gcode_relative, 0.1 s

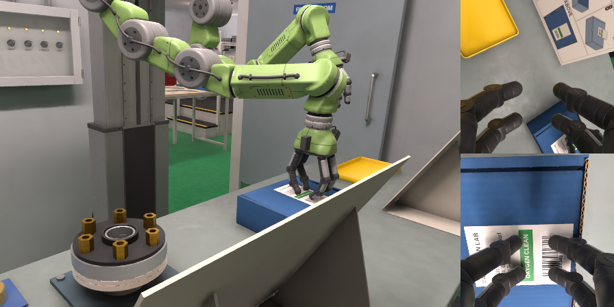R 640 -23 965, -1 0 -100, 100 -8 -1, 25, tips 19 -22 148, 18 19 147, -18 19 147, -18 -20 148. L 562 238 1140, 42 0 -91, 79 -50 37, 30, tips 18 23 146, 18 -23 147, -18 -23 147, -18 23 147. Base. Camera 1010 -759 1269, -62 74 -27, 76 65 5

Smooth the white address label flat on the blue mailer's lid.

T1 G91 G1 X-5.0 Y0.1 Z3.1 A0.0 B0.0 C0.0 S27.5
T2 G91 G1 X0.0 Y0.0 Z0.0 A0.0 B0.0 C0.0 S29.8
